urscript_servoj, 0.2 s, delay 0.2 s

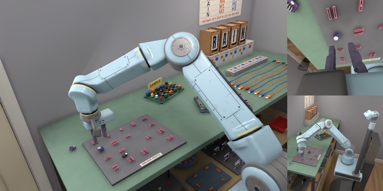R joints 3 46 55 88 -63 80 38, 541 274 76, 0 -1 -100, 0 -100 1, 28. Torso joints 437. Base. Camera -110 469 577, 75 -47 -47, -57 -82 -8
servoj([0.0437, 0.7951, 0.9637, 1.5435, -1.0946, 1.3958, 0.6639])
rq_move(157)
set_torso([0.437])
set_base([0.000, 0.000, 0.0000])

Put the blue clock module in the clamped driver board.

servoj([0.0253, 0.8088, 0.9541, 1.5337, -1.0997, 1.3861, 0.6746])
set_base([0.000, 0.000, -0.0001])
